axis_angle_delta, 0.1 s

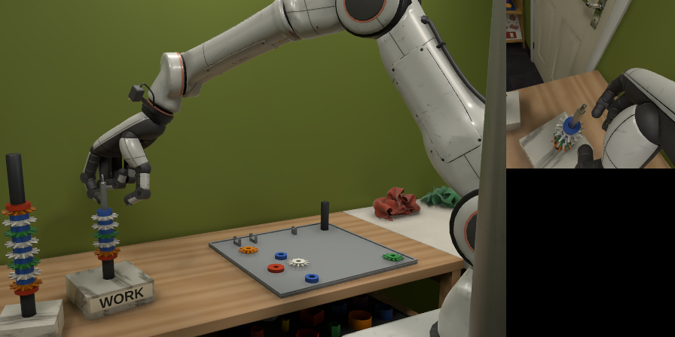R 622 417 191, -18 12 -98, 78 63 -6, 31, tips 22 30 157, 23 103 159, 9 62 105, -14 58 93, -30 55 84. Base. Camera -384 588 448, 89 -42 -19, -43 -90 -1

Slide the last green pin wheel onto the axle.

position: 0.7 -4.2 -0.2; rotation: -0.11 -0.04 -0.99 4.5; gripper: 3.1; thumb: 0.1 -0.1 0.1; index: 0.0 0.0 0.0; middle: -0.1 0.0 0.0; ring: 0.0 0.0 0.0; little: 0.1 0.0 0.0
base: 0.0 0.0 0.0
